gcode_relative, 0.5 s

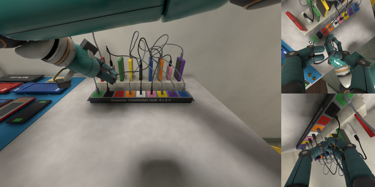R 504 96 129, 70 -35 -62, 65 68 34, 0, tips 0 -6 144, 12 7 148, -12 -2 143. L 511 148 268, 1 -26 -97, -62 -76 20, 16, tips 0 17 130, 12 -16 131, -12 -16 131. Base. Head 0 33. Camera 197 0 257, 84 0 -54, 0 -100 0

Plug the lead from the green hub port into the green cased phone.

T1 G91 G1 X23.3 Y-2.4 Z20.1 A3.6 B2.7 C5.2 S0.0
T2 G91 G1 X-2.9 Y34.4 Z32.8 A1.3 B-6.4 C-23.9 S16.0
T2 M100 (middle) 0.0 1.0 -0.3
